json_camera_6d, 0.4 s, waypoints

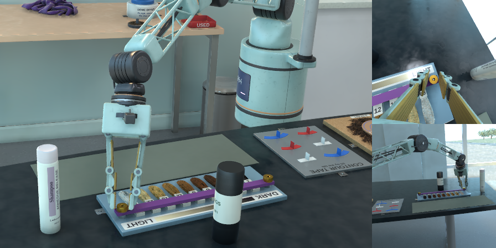R -161 191 1521, -5 100 -8, -100 -6 -3, 33. Camera 839, 5 -92 -39
{"arm": {"position": [-0.161, 0.191, 1.521], "rotation": [0.036, -0.081, -0.996, -0.998, -0.056, -0.032], "gripper": 0.033}}

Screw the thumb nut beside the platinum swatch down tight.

{"arm": {"position": [-0.160, 0.191, 1.521], "rotation": [0.116, -0.085, -0.990, -0.993, -0.009, -0.116], "gripper": 0.016}}
